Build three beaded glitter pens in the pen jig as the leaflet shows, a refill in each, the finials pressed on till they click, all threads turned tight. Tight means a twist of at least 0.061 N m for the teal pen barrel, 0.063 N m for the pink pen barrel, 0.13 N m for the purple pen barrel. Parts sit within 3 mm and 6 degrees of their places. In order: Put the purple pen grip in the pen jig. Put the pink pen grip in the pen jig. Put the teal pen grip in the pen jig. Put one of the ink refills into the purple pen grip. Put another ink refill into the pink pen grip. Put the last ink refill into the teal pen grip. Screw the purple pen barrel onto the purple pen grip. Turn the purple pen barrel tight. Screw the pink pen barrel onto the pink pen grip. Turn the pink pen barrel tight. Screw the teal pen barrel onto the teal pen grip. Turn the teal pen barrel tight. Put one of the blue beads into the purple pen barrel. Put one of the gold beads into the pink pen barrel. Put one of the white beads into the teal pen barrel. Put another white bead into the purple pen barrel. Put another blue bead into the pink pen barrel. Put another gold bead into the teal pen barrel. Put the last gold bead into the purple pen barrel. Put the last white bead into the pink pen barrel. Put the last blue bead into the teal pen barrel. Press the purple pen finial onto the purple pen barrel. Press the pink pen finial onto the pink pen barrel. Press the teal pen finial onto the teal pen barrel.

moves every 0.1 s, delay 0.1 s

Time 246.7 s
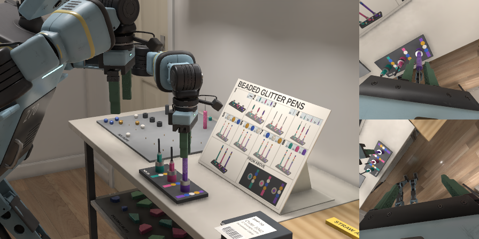C517 R466582546501600500488501401110e415556494 L504634599500600500497500400025e474581670

L500500500500444501500e500499500
L500500500500445500500
L500500500500445500500
L500500500500444500500
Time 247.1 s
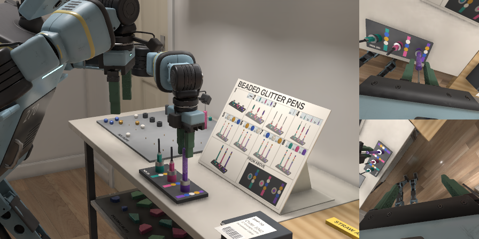C517 R466582546501600500488501401110e415556494 L504634599500600500571500429025e474582670

L500500500500444501500e500500499
L499500500500449501500
L500500500500468500500
L500501500500488500500
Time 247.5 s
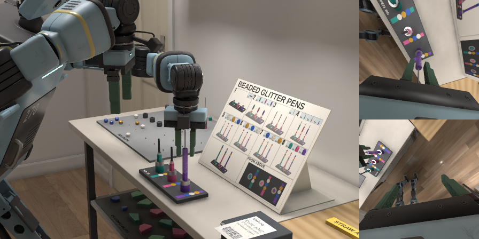C517 R466582546501600500488501401110e415556494 L503634599500600500600500497025e474582670

hold
L500500500501500500485
hold
L500500500500500500500
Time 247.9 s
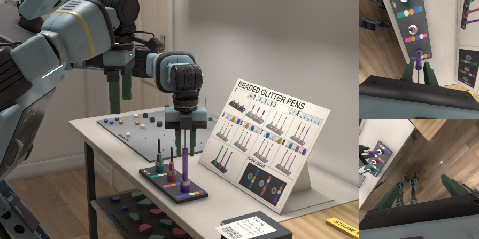C517 R466582546501600500488501401110e415556494 L503634599500600500600500502014e473582669

hold
L500500500500504500500
L500500500500523500500
L500500500500543500500
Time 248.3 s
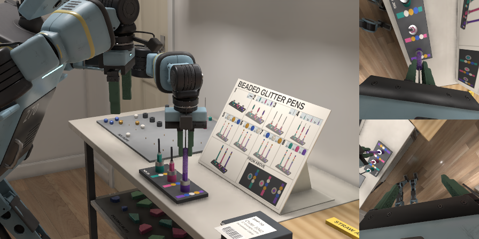C517 R466582546501600500488501401110e415556494 L503634599500600500600500496014e473582669

L500500500500553500500e500496501
L500500500500555500500
L500500500500555500500
L500500500500556500500
